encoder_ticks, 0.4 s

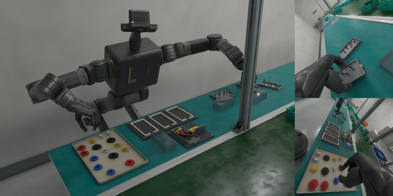R joints 111 77 -69 81 120 -94 -57, 503 -438 122, 1 0 -100, 37 93 0, 9, tips 15 30 124, 15 64 126, 6 44 74, -10 40 66, -22 39 59. L joints 133 83 -111 112 59 -106 110, 459 520 21, 0 0 -100, -7 -100 -1, 54, tips 15 -13 124, 23 -81 125, 6 -81 125, -10 -41 65, -21 -39 59. Torso joints 89. Base. Camera 1397 -702 661, -78 46 -43, 53 84 -7
3313,2923,1261,2970,3410,982,1399,9,15,30,124,15,64,126,6,44,74,-10,40,66,-22,39,59,3561,2989,781,3325,2718,845,3298,54,15,-13,124,23,-81,125,6,-81,125,-10,-41,65,-21,-39,59,89,0,0,2048

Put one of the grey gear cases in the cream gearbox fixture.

3313,2923,1261,2970,3410,981,1399,9,15,30,124,15,64,125,6,44,74,-10,40,66,-21,39,59,3571,2988,793,3324,2724,829,3287,30,16,-34,121,22,-69,124,6,-69,123,-10,-40,60,-21,-40,55,89,0,0,2048
